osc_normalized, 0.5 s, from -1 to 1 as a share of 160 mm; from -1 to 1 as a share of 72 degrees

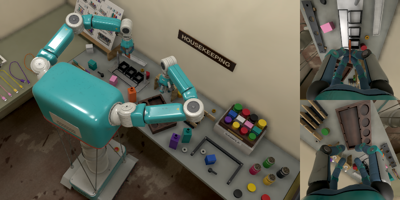R 363 -320 269, -1 -1 -100, 7 100 -1, 35, tips 0 -24 123, 24 0 123, 0 24 123, -24 0 123. L 502 31 246, 0 0 -100, 84 55 0, 4, tips 0 8 122, 9 0 122, 0 -9 123, -9 0 122. Base. Camera -521 -675 1545, 50 25 -83, 50 -86 4

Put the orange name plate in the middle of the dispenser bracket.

[0.001, -0.004, 0.002, 0.000, 0.000, 0.000, 0.45, 0.000, 0.000, 0.000, 0.000, 0.000, 0.000, 0.000, 0.000, 0.000, 0.000, 0.000, 0.000, 0.014, 0.000, -0.701, 0.001, -0.006, 0.012, 1.00, 0.000, 0.000, 0.000, 0.000, 0.000, 0.000, 0.000, 0.000, 0.000, 0.000, 0.000, 0.000, -0.003, 0.000, 0.000]
